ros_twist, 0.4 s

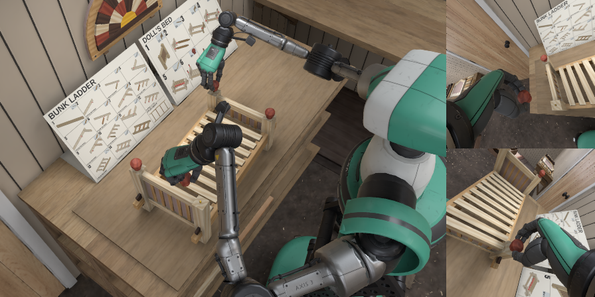R 589 -305 227, 0 1 -100, 25 97 1, 25, tips 16 25 124, 24 66 125, 7 65 125, -10 43 56, -22 42 51. L 470 183 425, -4 3 -100, -98 -17 4, 24, tips 15 -26 124, 23 -66 125, 6 -64 125, -10 -43 56, -22 -42 51. Base. Camera 184 659 1320, 21 -54 -82, -93 -36 0

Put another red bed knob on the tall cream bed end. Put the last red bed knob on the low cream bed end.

right_twist: {linear: {x: 0.000, y: 0.000, z: 0.000}, angular: {x: 0.00, y: 0.00, z: 0.00}}
right_gripper: {position: 0.010}
right_thumb: {thumb_x: 0.000, thumb_y: 0.000, thumb_z: 0.000}
right_index: {index_x: 0.000, index_y: 0.000, index_z: 0.000}
right_middle: {middle_x: -0.001, middle_y: 0.002, middle_z: 0.000}
right_ring: {ring_x: 0.000, ring_y: 0.000, ring_z: 0.000}
right_little: {little_x: 0.000, little_y: 0.000, little_z: 0.000}
left_twist: {linear: {x: -0.040, y: -0.067, z: -0.194}, angular: {x: -0.02, y: -0.10, z: 0.69}}
left_gripper: {position: 0.009}
left_thumb: {thumb_x: 0.000, thumb_y: 0.000, thumb_z: 0.000}
left_index: {index_x: 0.000, index_y: 0.000, index_z: 0.000}
left_middle: {middle_x: 0.000, middle_y: 0.000, middle_z: 0.000}
left_ring: {ring_x: 0.000, ring_y: 0.000, ring_z: 0.000}
left_little: {little_x: 0.000, little_y: 0.000, little_z: 0.000}
cmd_vel: {linear: {x: 0.000, y: 0.000}, angular: {z: 0.000}}
